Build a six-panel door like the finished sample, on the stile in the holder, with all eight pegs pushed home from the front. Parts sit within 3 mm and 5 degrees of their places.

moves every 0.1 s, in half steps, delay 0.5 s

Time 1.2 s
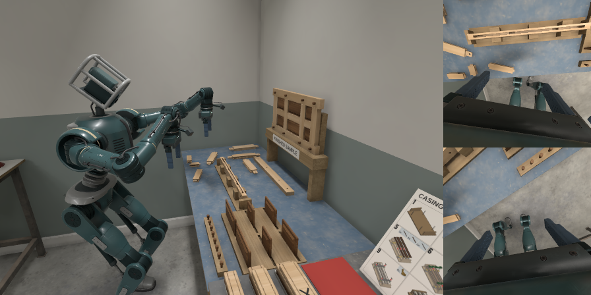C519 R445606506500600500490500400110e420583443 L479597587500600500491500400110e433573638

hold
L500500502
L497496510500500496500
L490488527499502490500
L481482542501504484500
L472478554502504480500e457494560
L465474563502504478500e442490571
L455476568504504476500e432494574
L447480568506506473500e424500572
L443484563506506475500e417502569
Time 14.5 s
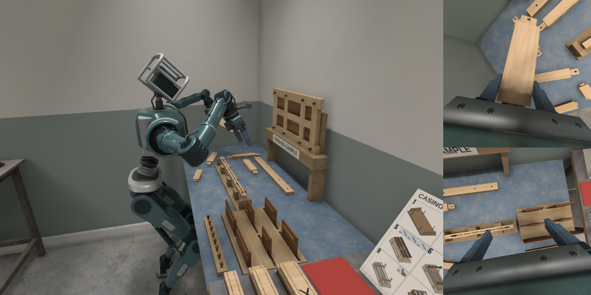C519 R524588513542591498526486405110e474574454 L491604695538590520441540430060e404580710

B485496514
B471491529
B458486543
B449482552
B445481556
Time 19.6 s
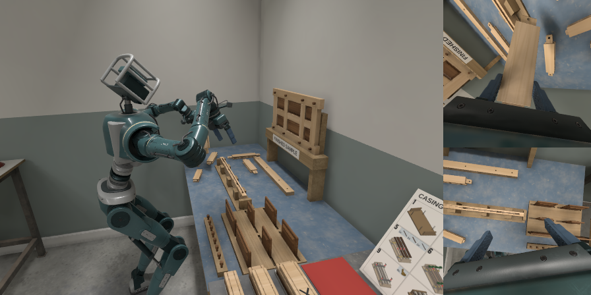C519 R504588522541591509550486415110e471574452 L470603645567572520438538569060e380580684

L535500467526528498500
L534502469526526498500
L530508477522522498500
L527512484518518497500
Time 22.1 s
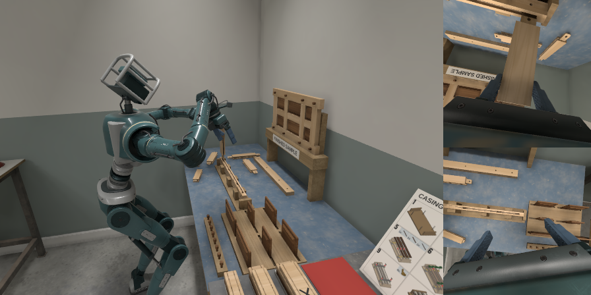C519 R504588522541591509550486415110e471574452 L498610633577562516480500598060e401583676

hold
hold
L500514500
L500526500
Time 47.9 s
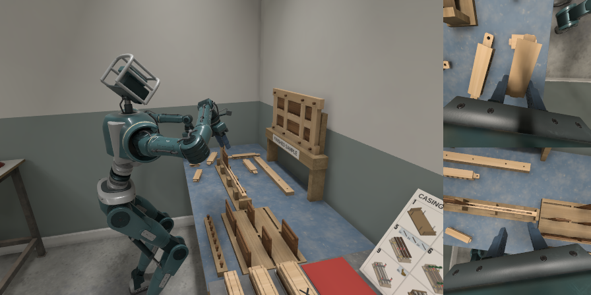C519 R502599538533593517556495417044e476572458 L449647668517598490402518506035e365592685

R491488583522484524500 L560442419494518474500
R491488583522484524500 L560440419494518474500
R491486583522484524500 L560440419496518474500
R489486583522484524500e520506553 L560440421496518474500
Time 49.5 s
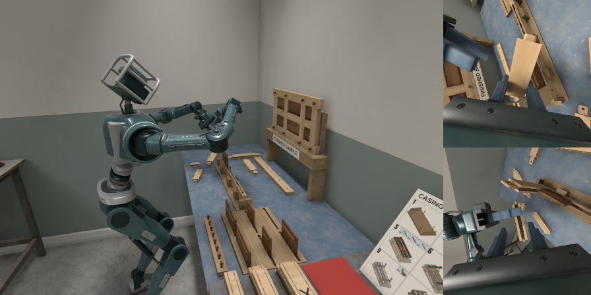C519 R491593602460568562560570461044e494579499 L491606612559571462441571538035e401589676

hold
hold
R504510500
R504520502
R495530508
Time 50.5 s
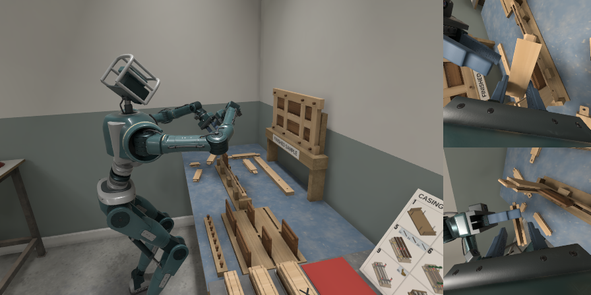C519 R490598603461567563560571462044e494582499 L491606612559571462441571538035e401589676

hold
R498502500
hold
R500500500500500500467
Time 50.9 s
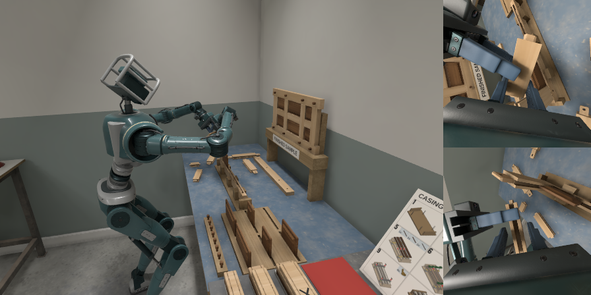C519 R485604607461567563560571462033e494585500 L491606612559571462441571538035e401589676

R500500500
hold
hold
hold
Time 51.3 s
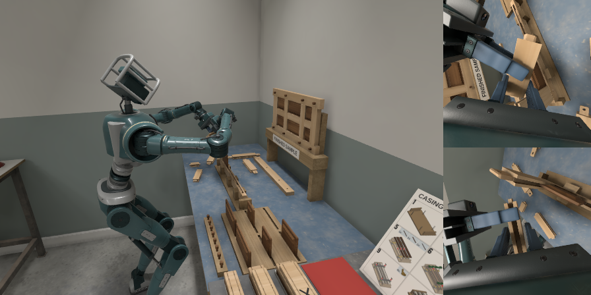C519 R484605607461567563560571462033e494585500 L491606612559571462441571538035e401589676

hold
L500500500500500500515
hold
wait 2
L491488507
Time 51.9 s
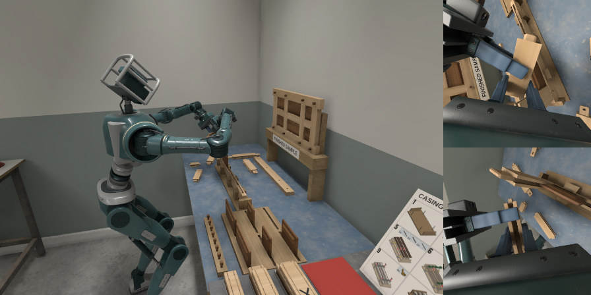C519 R484605607461567563560571462021e494585500 L491606612559571462441571538035e401589676

L475470516
L456454532498496502500
L441446545498488506500
R502498500500498496500 L434456555497480512500
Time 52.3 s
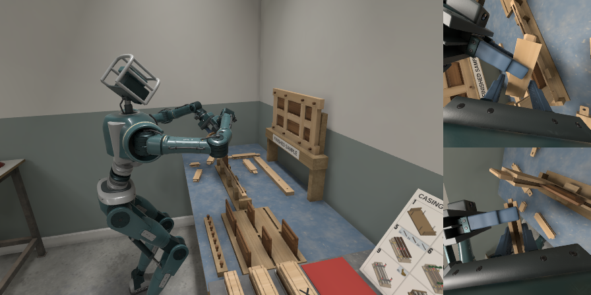C519 R484605607461567563560570462021e494585500 L491606612559571462441571538050e401589676

R508498499499494488500 L439478559495474516500
R516496499498488480500e503478510 L445498563494468521500
R522496500498482474500 L449508562494466521500e445486516
R526492500498480472500 L451508560493464519500
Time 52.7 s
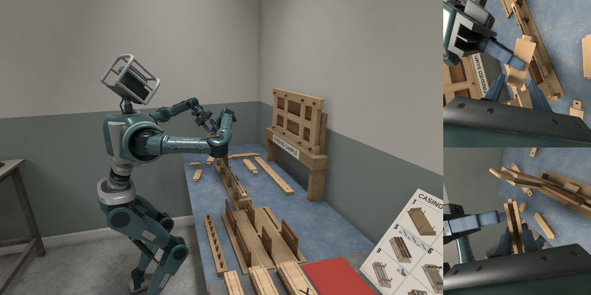C519 R484605607461567563560571462021e494585500 L483598618560571463438570535050e394586679

R526492498498478470500 L453510558495464516500
R528492498496478470500 L453512558495464516500
R528492498496478470500 L453510558495464514500
R526492500494478470500 L453508560497464514500
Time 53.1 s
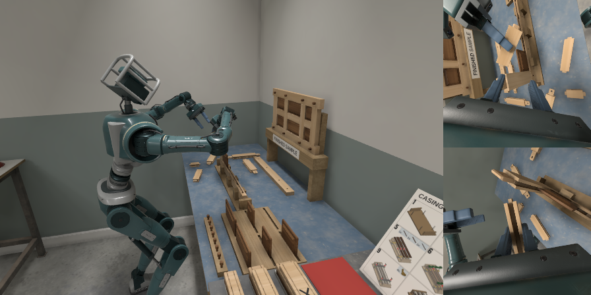C519 R487605607464573559571562467021e494582502 L471595631557578473424562517050e382582683

R526492498494476472500 L455508558497464514500
R526492498494476474500 L456510556497462512500
R526492498494476474500 L454510556497462510500
R526490498492474473500 L455508558499462510500
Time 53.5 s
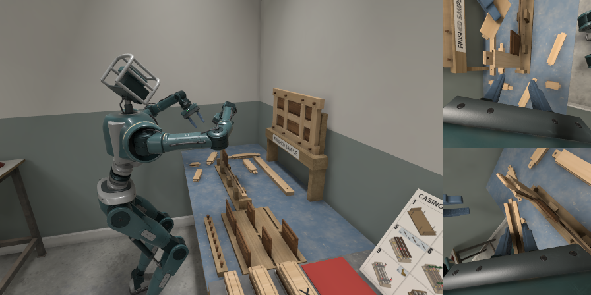C519 R493603607472581552587544478021e494577507 L461597643554583484416553493050e371581685

R526490498492474475500 L453508558499462508500
R528492500490474477500 L453508558499462508500
R528492500490474477500 L453510558498460506500
R524494504490476479500 L453510558500460506500
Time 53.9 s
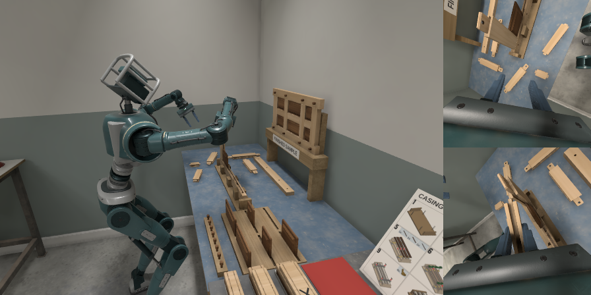C519 R498601606480588544596526493021e493573511 L451599655549587497417545469050e361581685

R515496511493480483500 L453508558500462504500
R507502517495486488500 L453508560500462504500
R502504520 L451510560500460504500
R497504518500498498500 L454508554502462502500
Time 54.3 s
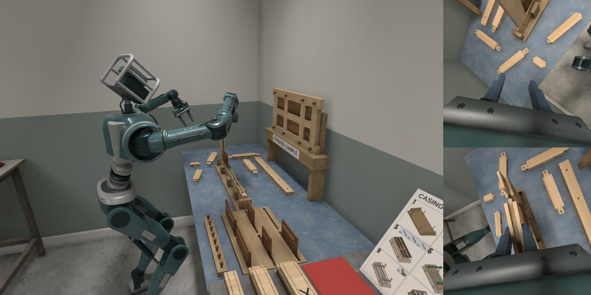C519 R504599606488593535599508511021e492569517 L441601667543590509426541446050e351581685

R497502510 L462506545502468500500
R498502504 L473504534502476500500
R500502502 L484502521502482500500
L493502511502488500500
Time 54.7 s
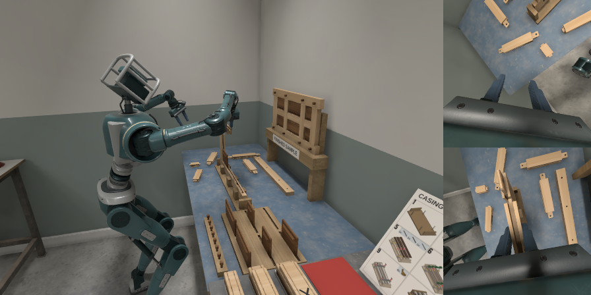C519 R506599609493595530598500522021e491568523 L431603680537591520444539427050e342580682

hold
hold
hold
R485526507
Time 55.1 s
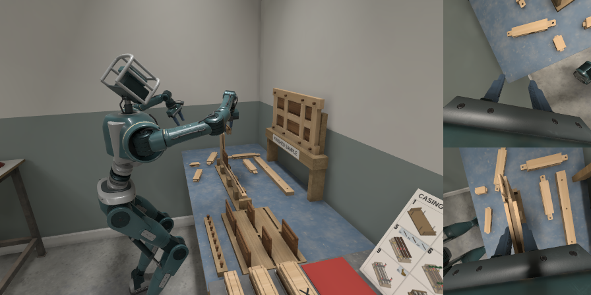C519 R506600611493595530598500522021e491568524 L425604687532590528458540418050e337580681

R471548514e504520496
R477544512502498500500e504516496
R492522505
R500512500500500500500
R500512500 L500498500
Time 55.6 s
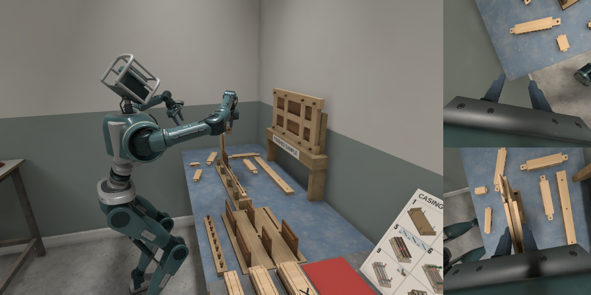C519 R506600611493595530598500522021e491569524 L424604688532590529460541418050e337580681

R500516502
R500516500
hold
R500502500
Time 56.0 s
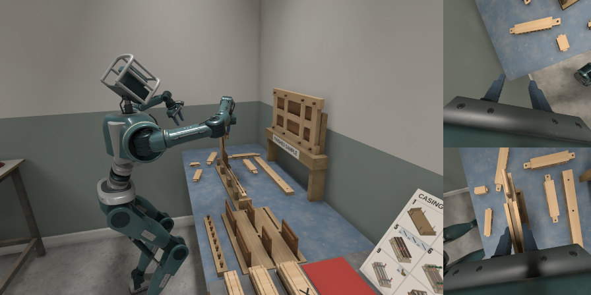C519 R502608613493595531597500523021e491571523 L424604688532590529460541418050e337580681

hold
hold
R500510500
R500524500
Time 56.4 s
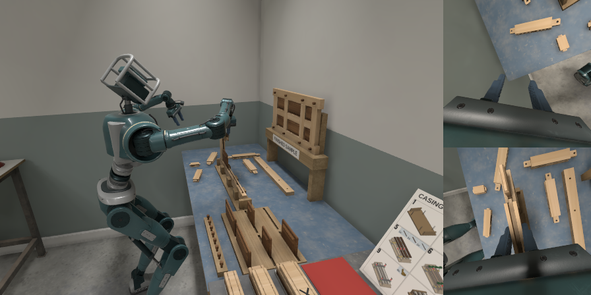C519 R502611613493595530597500522021e491573523 L424604688532590529460541418050e337580681

R500548500
R500568500
R500578500
R500574502e502532496
R500550502e502516498
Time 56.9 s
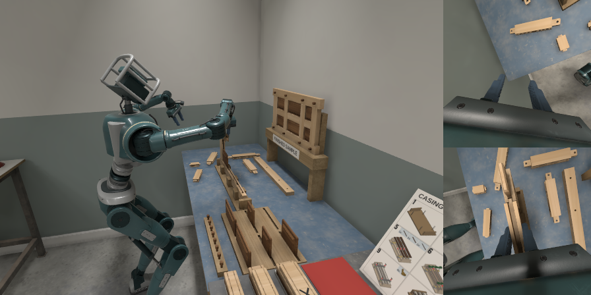C519 R502612613493595530597500522021e492574523 L424604688532590529460541418050e337580681

R500526502e500508500
R500514502
R500512502
R500512502
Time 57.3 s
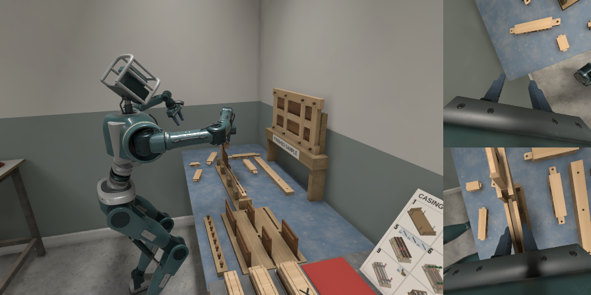C519 R502626613493595530597500522021e492581522 L424604688532590529460541418050e337580681

R500510500
R500508500
hold
hold
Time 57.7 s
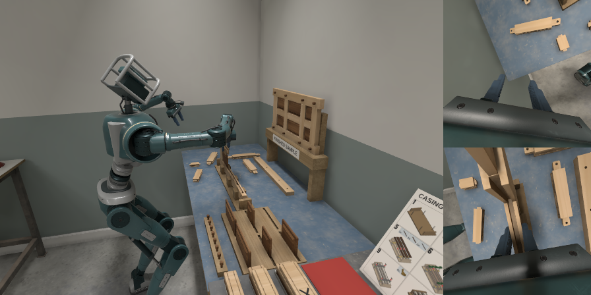C519 R501632613493595530597500522021e492583523 L424604688532590529460541418050e337581681

hold
R500502500500500500514
R500500500500500500515
hold
hold
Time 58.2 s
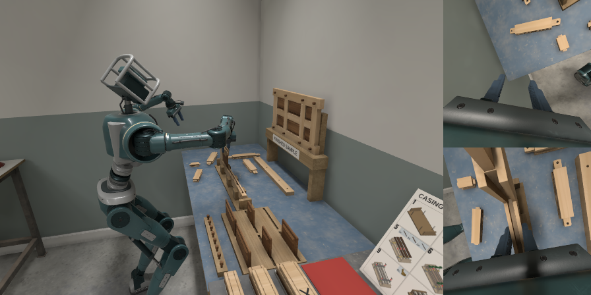C519 R501634614494595530597499522021e492584523 L424604688532590529460541418050e337581681

hold
hold
hold
R501474490
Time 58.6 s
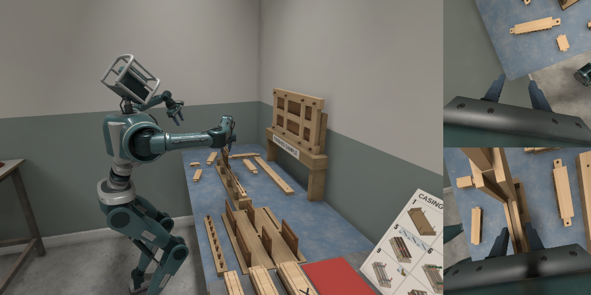C519 R501634614494595530597499522036e492584523 L424604688532590529460541418050e337581681

R500450480
R478440478502504500500
R449452484504506500531
R421476496506508500500
R404504510508508499500e501496492
R398524524508510499500e499504512
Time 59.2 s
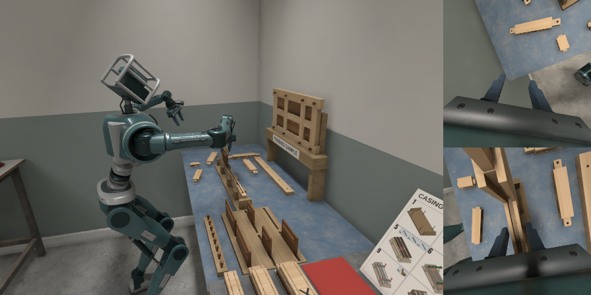C519 R502629612494595530597499522036e493581521 L424604688532590529460541418050e337581681

R403532538508512499500e495510535
R416542557510512501500e490516553
R434546572512514501500
R453550584514516501500
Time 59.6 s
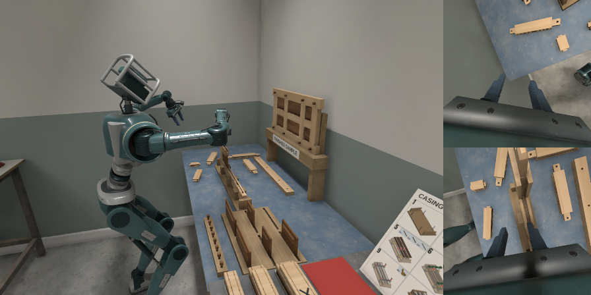C519 R490623610496594534598498518050e493579517 L424604688532590529460541418050e337580681

R467554591514516501500
R482554596514516501500
R492554597516516501500
R506552598516516501500
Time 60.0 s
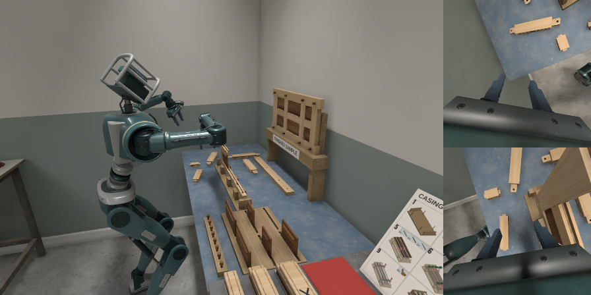C519 R471630619499591540600497509067e491582527 L424604688532590529460541418050e337580681

R520552597516516501500e457538562
R541548591516514501500e456534556
R555544582514514501500e456532546
R547546554510510501500
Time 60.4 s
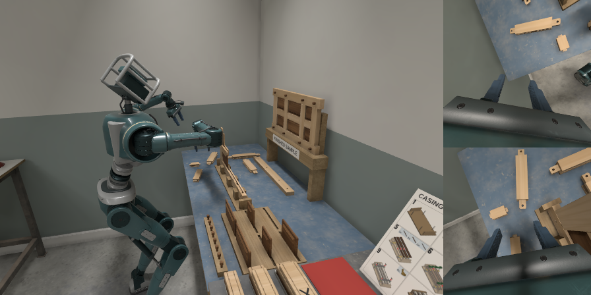C519 R464641638504587549600497497067e485590542 L424604688532590529460541418050e337580681

R526548528508506499500
R513538509
R508522501
R504510500500502500500
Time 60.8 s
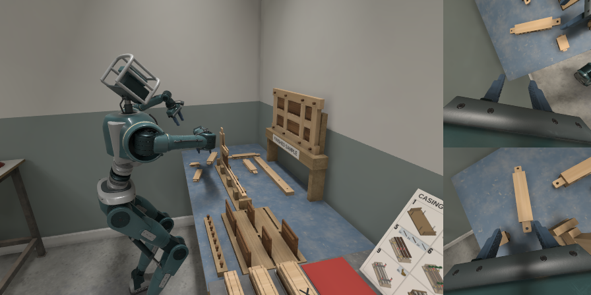C519 R469651658509581558599499486067e475598554 L424604688532590529460541418050e337580681

hold
hold
hold
hold
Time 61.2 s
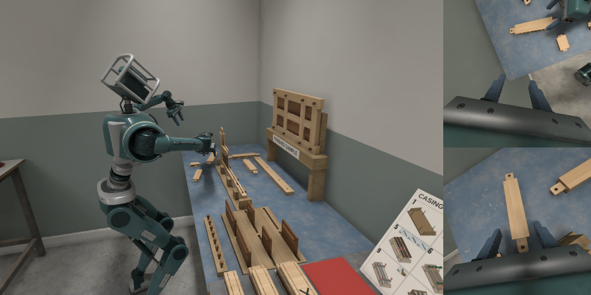C519 R474660664511579561598500483067e472603557 L424604688532590529460541418050e337580681

R498514502500498498500
R496528504
R496542502
R500546500500500500489
R500538500
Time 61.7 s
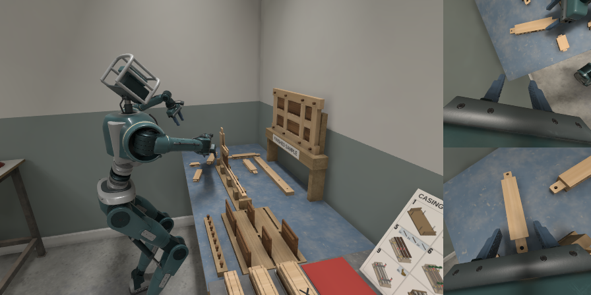C519 R474661664511579561598500482067e471603557 L424604688532590529460541418050e337580681

R500524500
R500510500
hold
hold
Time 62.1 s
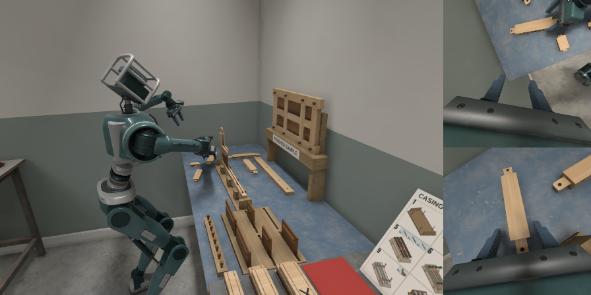C519 R474667664511579561598499483067e468607558 L424604688532590529460541418050e337580681

R500500500500500500460
R500500500500500500460
R500500500500500500460
R500500500500500500460
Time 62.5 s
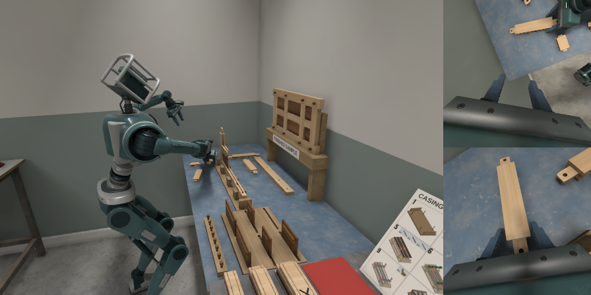C519 R474671664511579561599499483056e467609558 L424604688532590529460541418050e337580681

R500498500500500500490
R500484500500500500490
R500468500500500500490
R502448500e520468494
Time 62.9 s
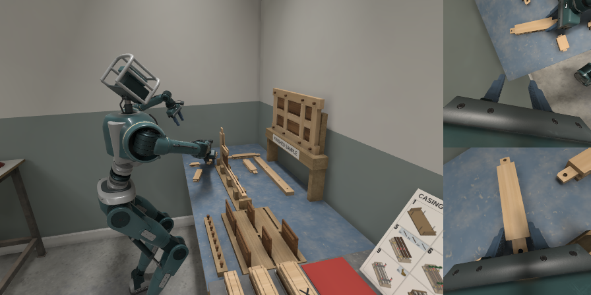C519 R474671664511579561599499483045e467609558 L424604688532590529460541418050e337580681

R500440500
R500450500
R500470500
hold
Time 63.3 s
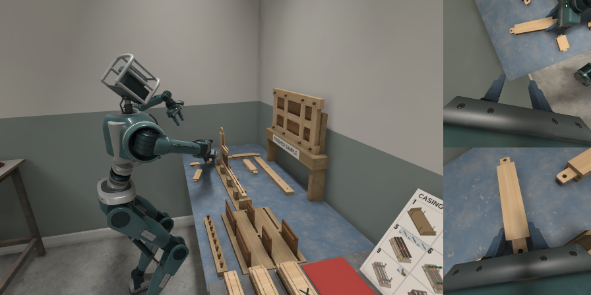C519 R474668664511579560598499483045e468607558 L424604688532590529460541418050e337580681

R500496502
hold
hold
R500496498500496496500
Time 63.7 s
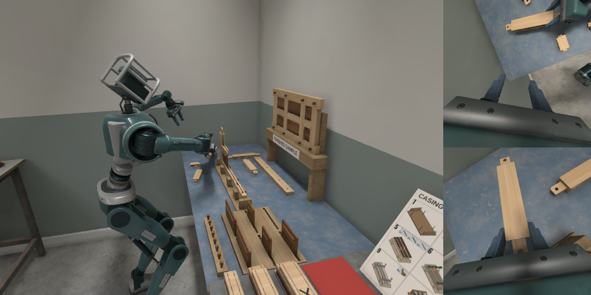C519 R474659664511579560598499483045e471602557 L424604688532590529460541418050e337580681

R500490496499494490500
R505480486497490484500
R506474475494488480500
R509466465492484475500
R509460461490480471500
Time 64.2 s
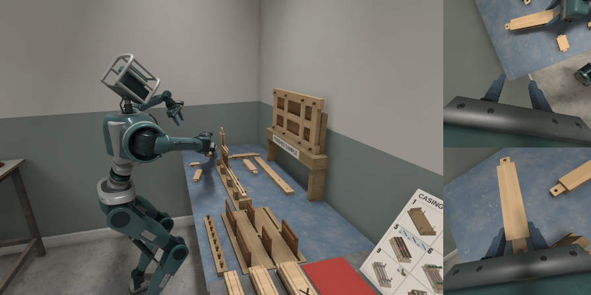C519 R474658664511579560599499483045e472601557 L424604688532590529460541418050e337580681

R511454457489478469500
R510454455488478471500e526446476
R510456455486480471500
R511456457486480471500
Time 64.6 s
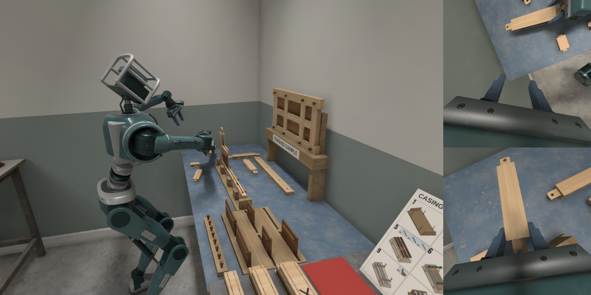C519 R475654661516579559599487491045e476597554 L424604688532590529460541418050e337580681

R510456455485478469500
R510454455486478471500
R511456457484480471500
R511456457482480471500
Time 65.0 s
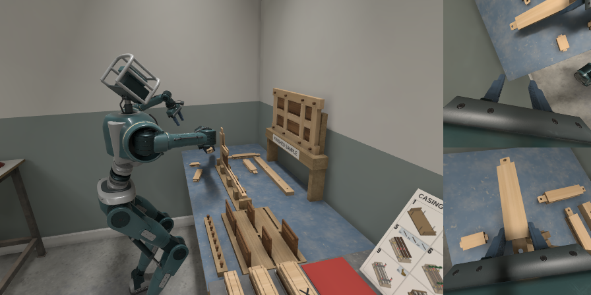C519 R477645651525580555593465508045e481586549 L424604688532590529460541418050e337580681

R509456457482480471500
R509456457482480473500
R509458457480480474500e498446480
R511458457480480474500e496444478
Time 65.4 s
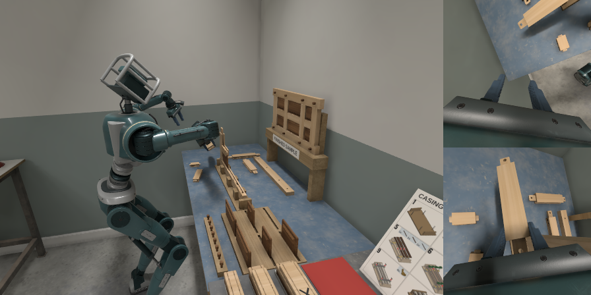C519 R479636642533579551581448527045e484576543 L424604688532590529460541418050e337580681

R511456457478480474500
R511456457478480476500
R509456457478480476500
R509458457478482476500
